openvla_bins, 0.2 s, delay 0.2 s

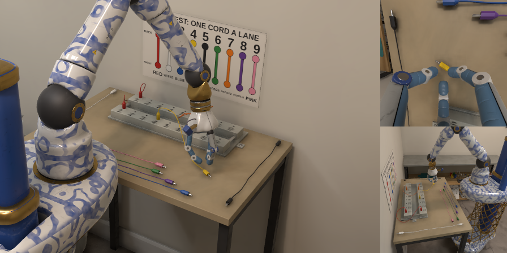R 45 94 1653, 9 95 29, -53 -20 82, 20, tips 0 -20 146, 15 8 146, -15 9 146. Base. Camera 940, 5 -87 -49

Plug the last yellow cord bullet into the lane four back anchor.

128 135 132 128 130 127 19 128 129 128 128 128 128 129 128 128 128 128 128
